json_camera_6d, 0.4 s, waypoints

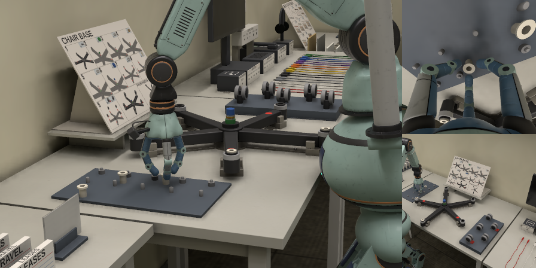R -87 90 1630, 3 96 28, -21 -27 94, 33, tips 0 -24 147, 21 12 146, -21 12 146. Base. Camera 582, -2 -96 -28
{"arm": {"position": [-0.087, 0.090, 1.630], "rotation": [-0.978, 0.084, -0.189, -0.205, -0.272, 0.940], "gripper": 0.033, "thumb": [0.000, -0.024, 0.147], "index": [0.021, 0.012, 0.146], "middle": [-0.021, 0.012, 0.146]}, "base": [0.000, 0.000, 0.000]}

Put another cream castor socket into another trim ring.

{"arm": {"position": [-0.087, 0.093, 1.631], "rotation": [-0.978, 0.082, -0.190, -0.205, -0.272, 0.940], "gripper": 0.018, "thumb": [0.000, -0.015, 0.147], "index": [0.015, 0.009, 0.146], "middle": [-0.014, 0.009, 0.146]}, "base": [0.000, 0.000, 0.000]}
